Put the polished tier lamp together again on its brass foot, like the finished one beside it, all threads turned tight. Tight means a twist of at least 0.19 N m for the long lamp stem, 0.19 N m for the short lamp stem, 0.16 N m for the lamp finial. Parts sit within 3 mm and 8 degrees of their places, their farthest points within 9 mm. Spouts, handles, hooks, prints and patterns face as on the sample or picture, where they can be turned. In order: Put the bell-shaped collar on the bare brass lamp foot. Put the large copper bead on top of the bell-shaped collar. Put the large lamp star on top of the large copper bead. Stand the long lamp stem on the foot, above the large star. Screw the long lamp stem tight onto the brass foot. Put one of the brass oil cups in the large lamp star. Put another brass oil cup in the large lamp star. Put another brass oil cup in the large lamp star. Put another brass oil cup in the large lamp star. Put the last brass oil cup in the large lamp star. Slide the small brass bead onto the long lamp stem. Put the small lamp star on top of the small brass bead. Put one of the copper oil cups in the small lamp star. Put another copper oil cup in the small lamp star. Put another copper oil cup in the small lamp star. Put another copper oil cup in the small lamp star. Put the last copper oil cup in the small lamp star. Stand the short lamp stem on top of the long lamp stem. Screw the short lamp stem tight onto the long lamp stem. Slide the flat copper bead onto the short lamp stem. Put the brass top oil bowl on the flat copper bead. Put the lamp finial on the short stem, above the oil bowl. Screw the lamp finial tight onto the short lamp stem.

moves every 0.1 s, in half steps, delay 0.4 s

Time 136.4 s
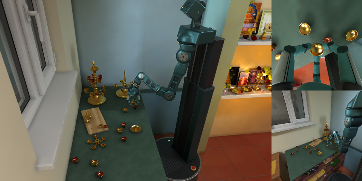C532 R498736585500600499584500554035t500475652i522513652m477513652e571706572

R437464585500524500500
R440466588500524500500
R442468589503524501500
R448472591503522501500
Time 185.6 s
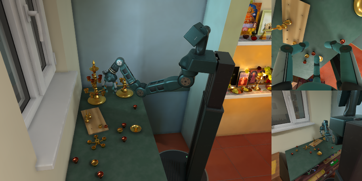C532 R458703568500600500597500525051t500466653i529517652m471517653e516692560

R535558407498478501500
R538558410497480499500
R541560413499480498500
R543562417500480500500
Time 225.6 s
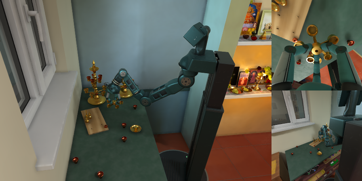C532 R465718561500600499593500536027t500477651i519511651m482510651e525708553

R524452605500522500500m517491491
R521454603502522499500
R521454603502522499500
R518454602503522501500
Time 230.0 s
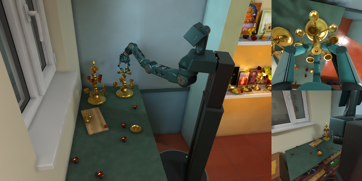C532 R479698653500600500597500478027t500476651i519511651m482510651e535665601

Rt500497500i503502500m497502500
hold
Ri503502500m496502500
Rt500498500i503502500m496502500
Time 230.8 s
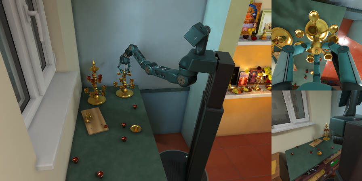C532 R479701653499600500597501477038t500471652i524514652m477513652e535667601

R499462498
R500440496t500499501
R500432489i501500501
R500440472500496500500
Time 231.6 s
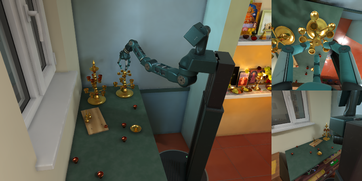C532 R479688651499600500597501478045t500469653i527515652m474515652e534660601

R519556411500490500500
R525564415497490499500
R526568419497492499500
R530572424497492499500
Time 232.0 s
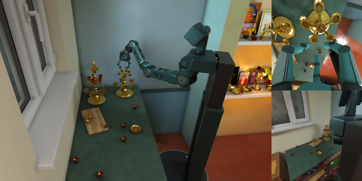C532 R480689637500600501599501483045t500469653i527516653m474515652e532671597

R534576427499494498500
R538576432499494498500
R540576437499494498500
R542576438497494499500
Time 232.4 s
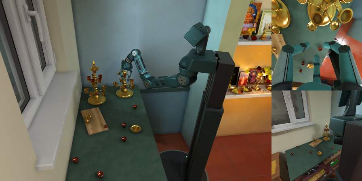C532 R485702619499600501599501490045t500469653i527516653m474515652e534692588

R544578442
R546578448498498501500
R544576453500496500500
R534570465
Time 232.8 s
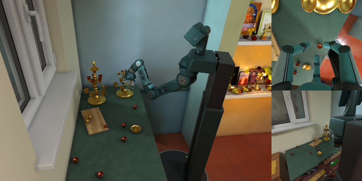C532 R494718605500600501600500494045t500469653i527516653m474515652e541709578

R522560479
R511544489
R503530497
R500516500
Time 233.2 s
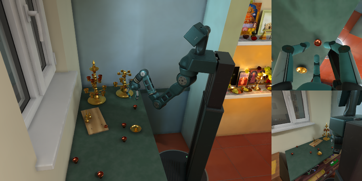C532 R503734595500600500600501497045t500469653i527516653m474515652e553724566

hold
hold
hold
hold
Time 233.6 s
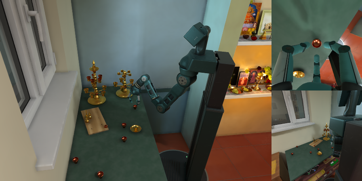C532 R505742593500600500600500497045t500469653i527516653m474515652e559729560

R500512500
R500526500
R500536500
R500536500t500504500i497498500m502499500
R502534499t500506500i495497500m504497500
R502526499t500506500i495497500
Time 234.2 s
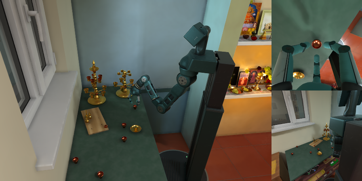C532 R505744593500600500600500497045t500469653i527516653m474515652e560729559

R500514500t500506500i495497500m504497500
Rt500505500i495497500m504497500
Rt500502499i498499499m501499499
Rt500504498i494497497m505497498
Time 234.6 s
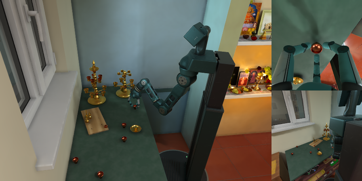C532 R505751593500600500600500497038t500473653i524514653m476514653e563731557

Rt500507496i490494495m510495495
Rt500509496i489494495m511493495
hold
hold
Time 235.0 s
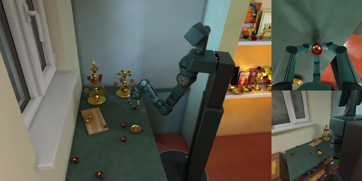C532 R505753593500600500600500497032t500476653i521512653m478513653e564731556

R498482501
R497460503
R487436510
R476420516499502498500
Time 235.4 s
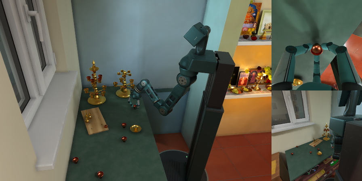C532 R505753593500600500600500497030t500477652i520512652m479512652e564731556

R463410525
R454408535500502500500
R450410543500502500500
R449414546500504500500
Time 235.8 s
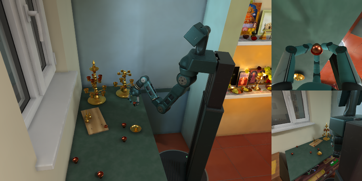C532 R503743594500600500600500497030t500477652i520512652m479512652e560729559

R451416551500504500500
R453418557500504500500
R458420562501506502500
R461422565501508502500
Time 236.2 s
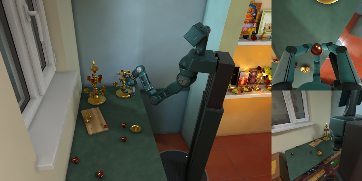C532 R494724602500600500600500495030t500477652i520512652m479512652e546718571

R467424571501510502500
R474424577501510502500
R483428582501512502500
R490432585503514501500
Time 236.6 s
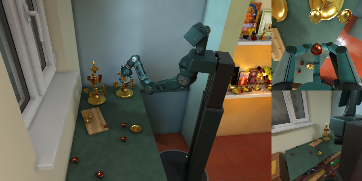C532 R484707614500600499600500491030t500477652i520512652m479512652e535701582

R503438589503514501500
R512444592502516499500
R523456596500518500500
R531468595501518502500
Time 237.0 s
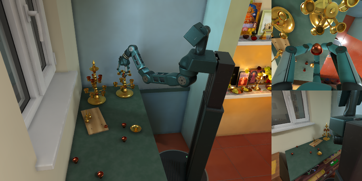C532 R479692630500600499599500483030t500477652i520512652m479512652e531681592

R536492587503516501500
R535516574503514501500
R523540549501510502500
R512552525
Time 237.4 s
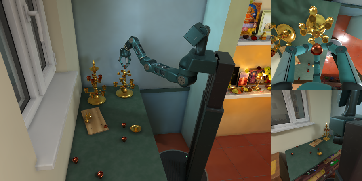C532 R482681649501600499596499471030t500477652i520512652m479512652e533660600

R504548509
R501532502502500499500
R499514498
R499504498
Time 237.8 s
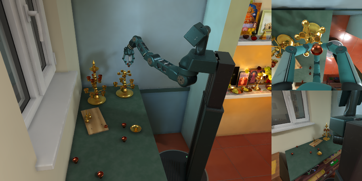C532 R488685663500600499593500463030t500477652i520512652m479512652e539651606

hold
hold
hold
R500508500
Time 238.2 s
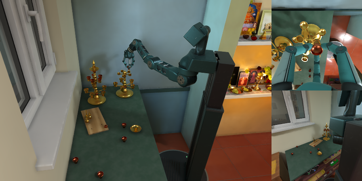C532 R488691663500600500593500463030t500477652i520511652m479512652e539657606

R500516500497500499500
R500520500
R500516500t500506498i492495497m507495497
R500518500t500502499i497498499m502498499
R500514500t500499500i501500500m499500500
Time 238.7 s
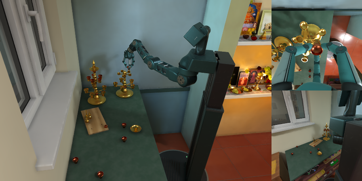C532 R488693663500600500593500463030t500477652i520511652m479512652e539657606

Rt500499500i501501500m499501500
Rt500498500i502501500m498501500
Rt500498500i502501500m498501500
Rt500495500i505503500m496502500
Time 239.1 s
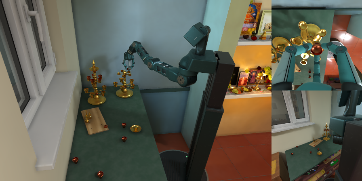C532 R488697664500600499593499463031t500477652i520512652m479512652e540659606

Rt500495500
hold
hold
hold
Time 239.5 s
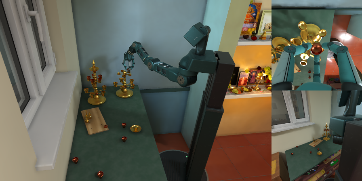C532 R488697664500600499593499463036t500474652i523513653m477513652e540659606

R500482500
R499464496
R491450482500498500500
R482450464500494500500
R468464440500488500500
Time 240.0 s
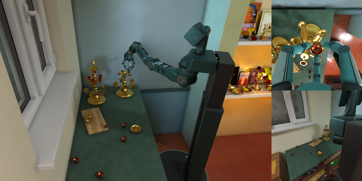C532 R488697664500600499593499463044t500470652i527515653m474515652e540659606

R460484419500484500500
R454502404500482500500
R456512399500482500500
R462522397499480498500
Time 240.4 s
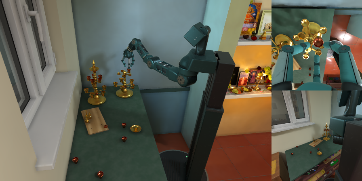C532 R486688660500600499594500465044t500469652i527515653m474515652e538656605

R466528397499480498500
R470532396498480501500
R475534396498480501500
R479536397498480501500
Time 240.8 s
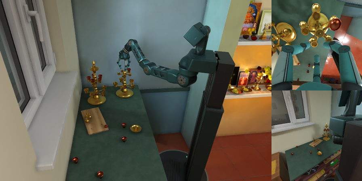C532 R477687641500600500597500477044t500469652i527515653m474515652e531668597

R483540395499482498500
R487542396499480498500
R492544398499480498500
R497544398498480501500
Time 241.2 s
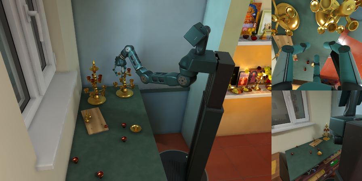C532 R471694619500600500600500491044t500469652i527515653m474515652e526681587

R503546398498480501500
R508546398500480500500
R510548399499480498500
R515550400499478498500
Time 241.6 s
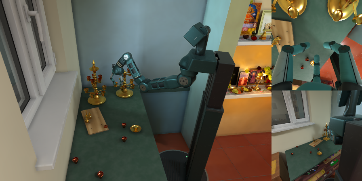C532 R469702597500600500600500506044t500469652i527515653m474515652e524693575

R517550401498478501500
R522550401498478501500
R525550404500478500500
R530552407500478500500
